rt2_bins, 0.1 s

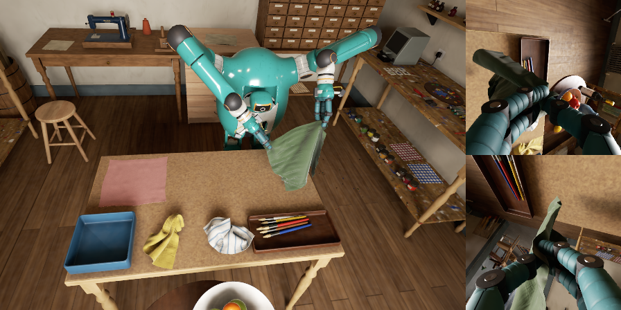R 449 -28 258, 36 64 -68, -91 6 -42, 0, tips 0 -5 146, 12 2 148, -12 3 147. L 490 152 396, 58 -3 -81, 81 1 58, 0, tips 0 4 145, 12 -2 146, -12 -3 148. Base. Camera 1262 -337 1000, -71 14 -69, 13 99 7

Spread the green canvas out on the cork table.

0 133 125 131 118 125 124 255 128 128 128 128 128 128 128 128 128 131 131 125 129 127 128 255 128 128 128 128 128 128 128 128 128 128 128 128
